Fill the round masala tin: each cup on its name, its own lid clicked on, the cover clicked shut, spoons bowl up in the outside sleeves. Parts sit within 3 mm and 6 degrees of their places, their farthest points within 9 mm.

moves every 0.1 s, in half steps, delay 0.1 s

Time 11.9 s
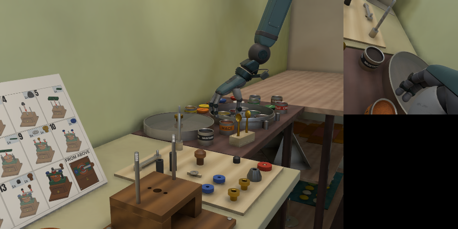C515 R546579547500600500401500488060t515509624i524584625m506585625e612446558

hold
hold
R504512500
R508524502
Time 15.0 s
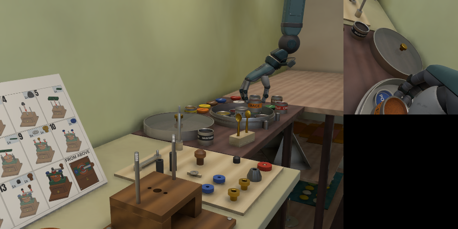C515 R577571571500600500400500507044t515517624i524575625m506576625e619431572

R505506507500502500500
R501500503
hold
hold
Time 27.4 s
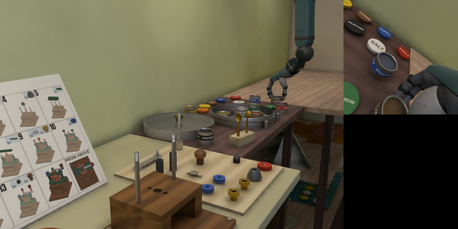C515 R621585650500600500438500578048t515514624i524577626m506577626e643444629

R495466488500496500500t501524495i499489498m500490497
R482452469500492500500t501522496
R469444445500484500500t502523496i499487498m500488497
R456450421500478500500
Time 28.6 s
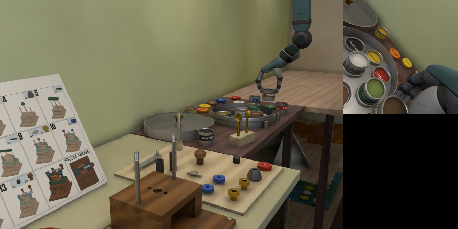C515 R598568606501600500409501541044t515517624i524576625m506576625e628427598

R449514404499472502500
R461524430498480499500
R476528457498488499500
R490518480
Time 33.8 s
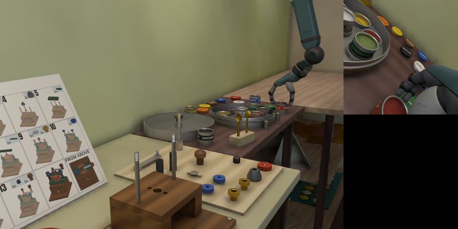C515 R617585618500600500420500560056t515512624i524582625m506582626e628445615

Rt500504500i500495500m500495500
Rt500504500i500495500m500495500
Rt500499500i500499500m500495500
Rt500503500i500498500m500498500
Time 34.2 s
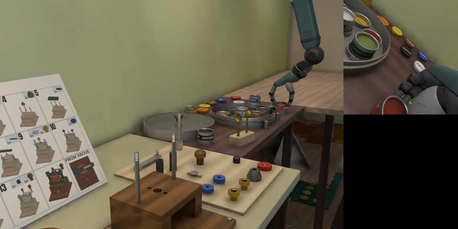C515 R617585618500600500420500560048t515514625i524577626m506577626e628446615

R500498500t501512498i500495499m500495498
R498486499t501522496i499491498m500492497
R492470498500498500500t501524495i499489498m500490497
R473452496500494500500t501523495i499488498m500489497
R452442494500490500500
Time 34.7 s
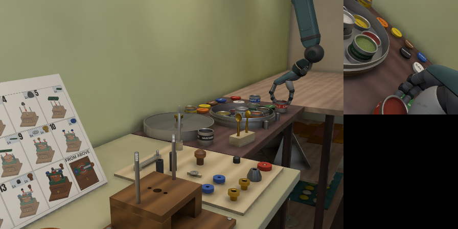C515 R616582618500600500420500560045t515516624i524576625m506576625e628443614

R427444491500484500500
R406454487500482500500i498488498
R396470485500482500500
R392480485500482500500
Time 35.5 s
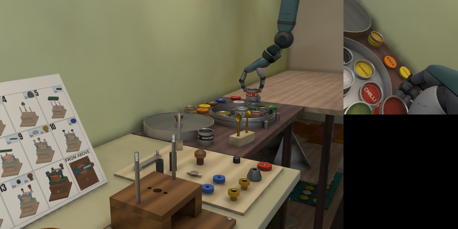C515 R581569613501600500409501541045t515517624i524576625m506576625e626430597

R440520491
R468524493499496502500
R486518497
hold
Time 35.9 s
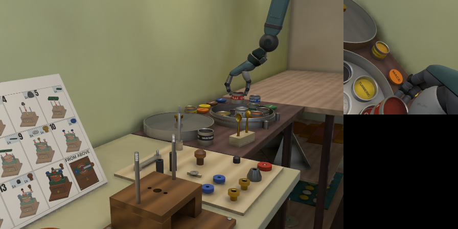C515 R567572611501600500407501536045t515517624i524576625m506576625e621436594

hold
hold
hold
R500508500
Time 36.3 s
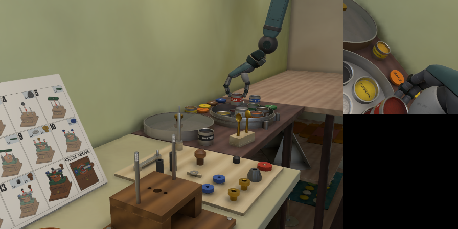C515 R566573611500600500407500536045t515517624i524576625m506576625e620437594

R500516500
R500526500
R500532500500500500500
R500532500
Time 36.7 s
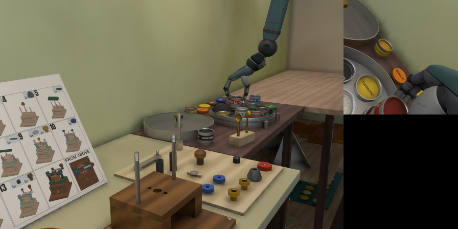C515 R566577610500600500407500536045t515517624i524576625m506576625e619440594

R502528501
R502520501
R500514500
R500506500t503523495
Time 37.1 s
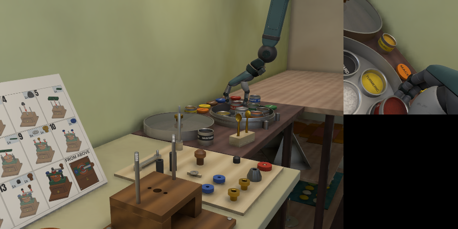C515 R566583611500600500407500536045t515517624i524576625m506576625e617445595

hold
hold
hold
R500502500t500511498i499493499m500494499
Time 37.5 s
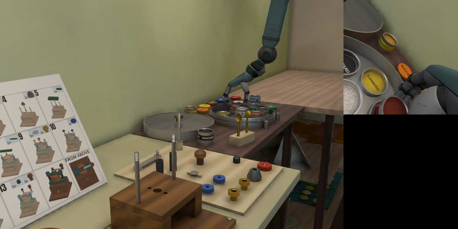C515 R566583611500600500407500536045t516517624i524576625m506576625e617446595

Rt499500500i500499500m500500501
R500502500t500498500i500502500m500502500
R500498500t500497500i500505500m500504500
R502486501t500494500i500508500m500508499
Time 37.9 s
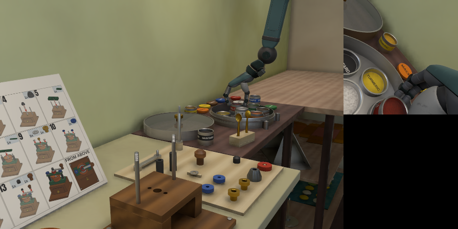C515 R566584611500600500407500536049t516514624i524578625m506577626e617446595

R505474507500502500500t500494500
R518468527500506500500t499496500i500503500
R533470547500512500500
R549476568500518500500t499500500
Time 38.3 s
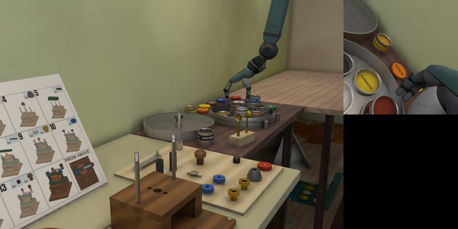C515 R569579614500600500408500538061t516509624i524584625m506584625e619442596

R557484584500522500500
R562490592500524500500
R565494594500524500500
R565496594500524500500
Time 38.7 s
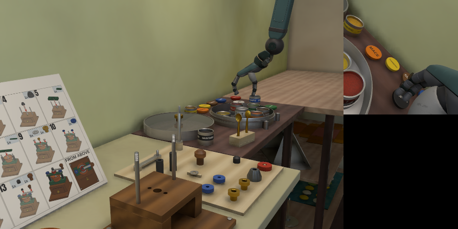C515 R580576631500600500415500552061t515509624i524584625m506585625e625438605

R565498594500524500500
R563504591500524500500
R556512581501520498500
R541518558501514498500
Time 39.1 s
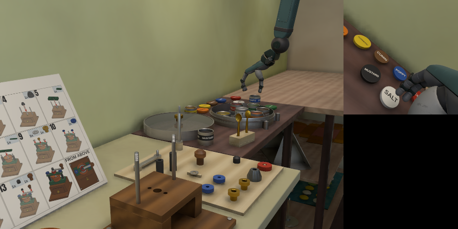C515 R592576649500600500425500566061t515509624i524584625m506585625e633438616

R527520536500508500500
R512514517
hold
R504500502500500500500
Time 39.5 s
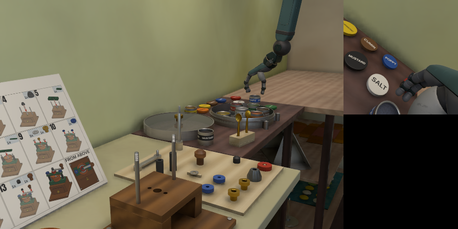C515 R596579655500600500429500570061t515509624i524584625m506585625e636441622

hold
hold
hold
R500514500
R498526499
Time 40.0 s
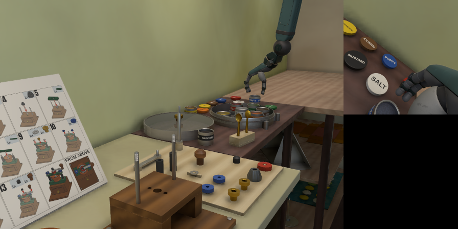C515 R596579656500600500429500570061t515509624i524584625m506585625e636441622

R498530499
R500522500
R500512500
hold
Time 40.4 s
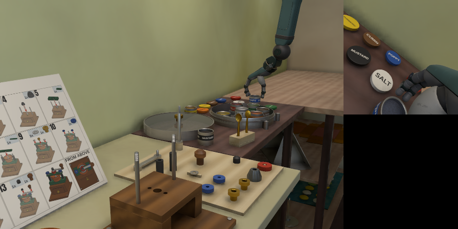C515 R596584656500600500429500570061t515509624i524584625m506585625e635446623

hold
hold
R500502500t500506500i500495500m500495500
hold
R500502500i500495500
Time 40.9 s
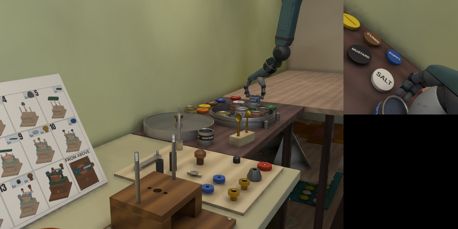C515 R596585655500600500429500570056t515511624i524582625m506583625e634447623

Rt500504500i500495500m500496500
Rt500504500i500495500m500496500
Rt500504500i500495500m500496500
Rt500501500i499500500m500501500
R500498500t501509499i499497499m500497499
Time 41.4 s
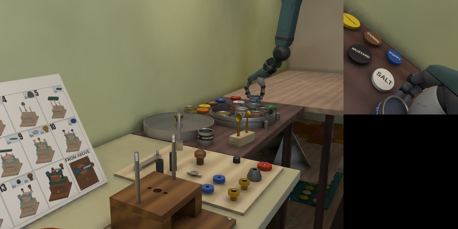C515 R596585655500600500429500570048t515515624i524577625m506578625e634447623

R499484497t501518497i499493499m500493498
R496468489500498500500t502523496i499489499m500490498
R486452469500492500500i499489499m500490498
R475446446500486500500t502522496i499487498m500488498
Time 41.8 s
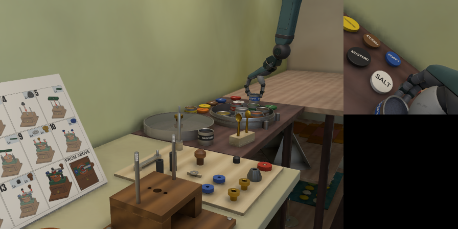C515 R596582655500600500428500570045t515517624i524577625m506578625e635444622

R465450421500482500500
R459462406500478500500t501522495
R454474398500476500500
R453484392500474500500
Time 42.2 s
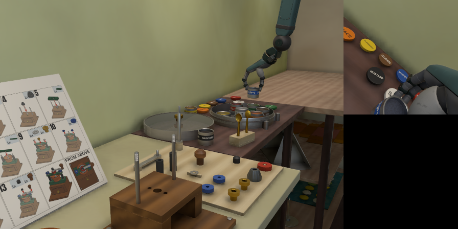C515 R590572640500600500420500561044t515517624i524576626m507577625e632434613

R452490390498474499500
R451492391498474499500
R451492391500474500500
R452492390500472500500
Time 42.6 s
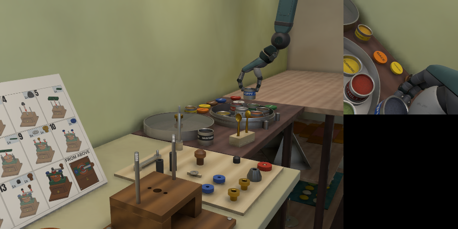C515 R581570619500600500411500545044t515517624i524576626m507577625e627431600

R450492389500472500500
R450494389499474502500
R452498390499474502500
R453500390498474499500
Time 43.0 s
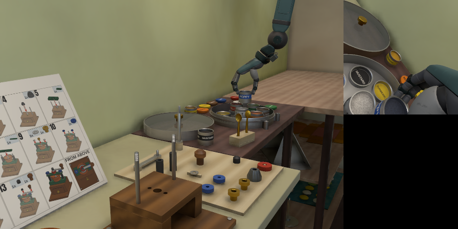C515 R572568597500600501404500526044t515517624i524576626m507577625e622430587

R455508396498476499500
R461516407500480500500
R473524433499486502500
R484524461499492502500
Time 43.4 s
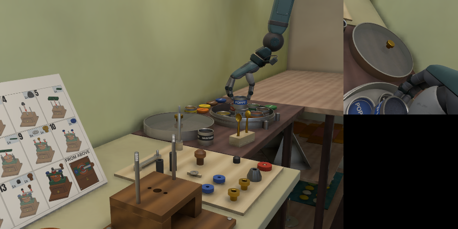C515 R563570576501600500400501510044t515517624i524576626m507577625e618433574

R494518481
hold
hold
hold
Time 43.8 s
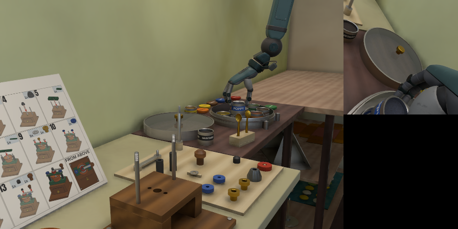C515 R561574571500600500400500506044t515517624i524576626m507577625e616437571

R500508500
R500516500
R500526500
R500532500
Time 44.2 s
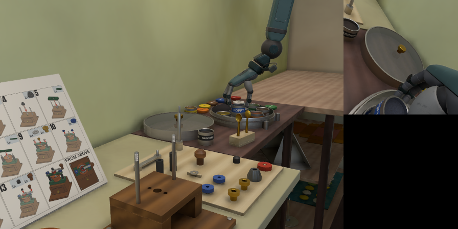C515 R561576571500600500400500506044t515517624i524576626m507577625e615438571

R502532501
R503528499
R500520500
R500514500
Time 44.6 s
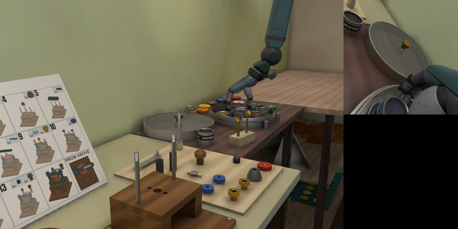C515 R561582571500600500400500506044t515517624i524576626m507577625e613444572

hold
hold
hold
R500502500t501511498i499494499m500494498
Rt500501500i500499500m500499500
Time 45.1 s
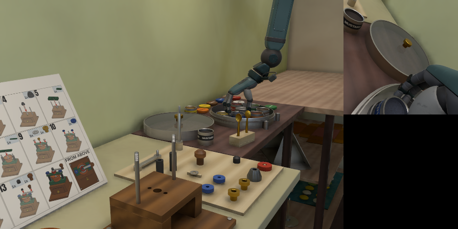C515 R561583571500600500400500506044t515517624i524576626m507577625e612445572

Rt500498500i500502500m500502500
Rt500497500i500505500m500505500
R501488498t500493500i500509500m500509500
R496476494500498500500t500493500m500507500
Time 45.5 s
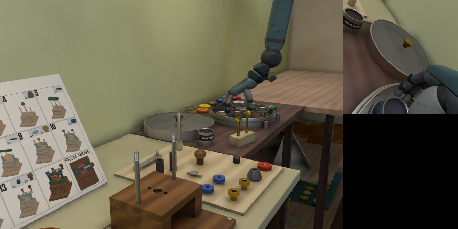C515 R561584571500600500400500506051t515514624i524579626m507580625e612446572

R483470476500494500500t500496500i500504500m500503500
R469472458498492499500
R453478437496492498500
R444482424494492499500
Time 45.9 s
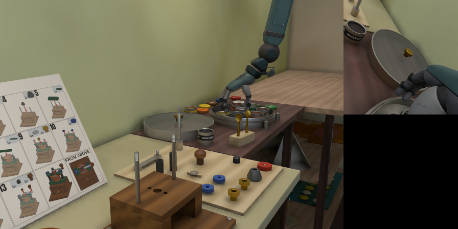C515 R558578566500600500400500503061t515509624i524585626m507585625e613442569

R438488416493494501500
R437490414490496502500
R437494414490498502500
R439496415491498500500
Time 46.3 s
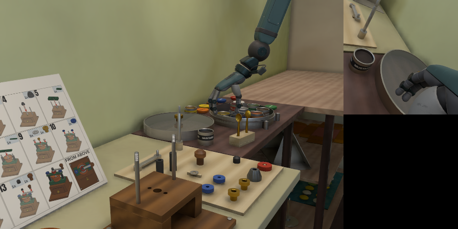C515 R544575548500600494400500498061t515509624i524585626m507585625e613444560

R438498416491498500500
R438500416491498500500
R443506421493498501500
R450510429495496502500
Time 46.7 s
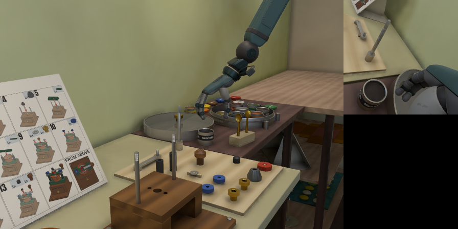C515 R532575530501599488400501497061t515509624i524585626m507585625e611451552

R465516449
R479518470499496502500
R491514487
hold
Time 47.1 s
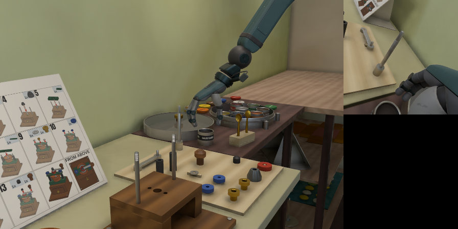C515 R526579521501599487400501494061t515509624i524585626m507585625e610460547

hold
hold
R502512501
R501524503
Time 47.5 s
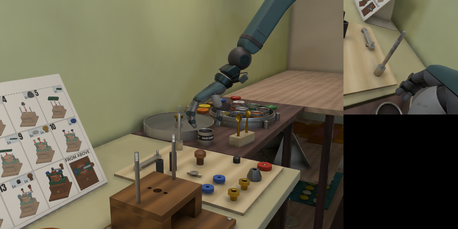C515 R526579520501599486400500494061t515509624i524585626m507585625e610461547

R501530503
R497522501
R500514500
hold
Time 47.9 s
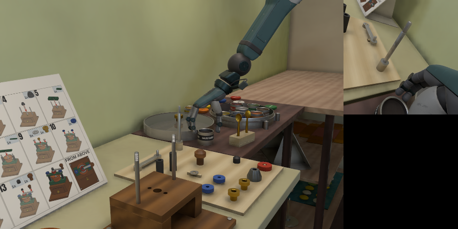C515 R526585521501599486400500494061t515509624i524585626m507585625e609466547

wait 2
R500500500t500506500i500496500m500495500
R500502500
Ri500496500m500495500
Rt500504500i500495500m500495500
